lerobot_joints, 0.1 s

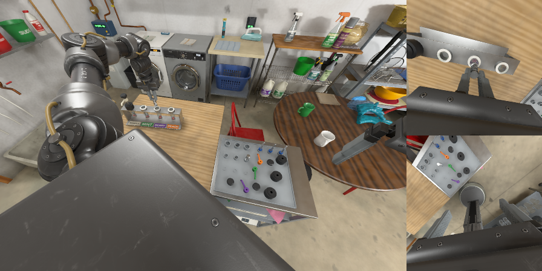R joints 158 15 -126 125 -40 46 -160, 367 -123 1359, 0 0 -100, 0 -100 0, 110. L joints 104 73 -122 60 -76 13 -68, 410 724 1068, 0 0 -100, 58 -82 0, 18. Torso joints 900. Base. Head 42 53. Camera 106 50 1588, 45 40 -80, 66 -75 0
{"right_j1.pos": 158.0, "right_j2.pos": 15.0, "right_j3.pos": -125.7, "right_j4.pos": 125.3, "right_j5.pos": -39.6, "right_j6.pos": 45.9, "right_j7.pos": -159.6, "right_grip.pos": 100, "left_j1.pos": 103.5, "left_j2.pos": 73.3, "left_j3.pos": -121.6, "left_j4.pos": 59.8, "left_j5.pos": -75.6, "left_j6.pos": 12.6, "left_j7.pos": -67.8, "left_grip.pos": 17, "t1.pos": 900.4, "forward.pos": 0.0, "left.pos": 0.0, "turn_left.pos": 0.0, "pan.pos": 41.6, "tilt.pos": 53.0}

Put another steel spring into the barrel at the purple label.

{"right_j1.pos": 158.0, "right_j2.pos": 15.0, "right_j3.pos": -125.6, "right_j4.pos": 125.3, "right_j5.pos": -39.6, "right_j6.pos": 45.9, "right_j7.pos": -159.6, "right_grip.pos": 100, "left_j1.pos": 102.7, "left_j2.pos": 73.1, "left_j3.pos": -121.6, "left_j4.pos": 59.6, "left_j5.pos": -74.8, "left_j6.pos": 12.8, "left_j7.pos": -67.7, "left_grip.pos": 12, "t1.pos": 900.4, "forward.pos": 0.0, "left.pos": 0.0, "turn_left.pos": 0.0, "pan.pos": 41.6, "tilt.pos": 53.0}
